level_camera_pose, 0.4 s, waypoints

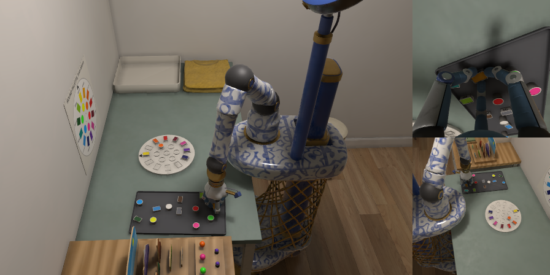R 36 1241 951, 0 100 0, -79 0 -61, 19, tips 0 -17 146, 13 8 146, -17 10 147. Base. Camera 1262, 0 67 74, 100 0 0
R509810488500600500421500439019t500500500i500500500m500500500 B500500500

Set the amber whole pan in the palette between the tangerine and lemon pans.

R507805490500600500423500436004t500505498i495497497m507495497
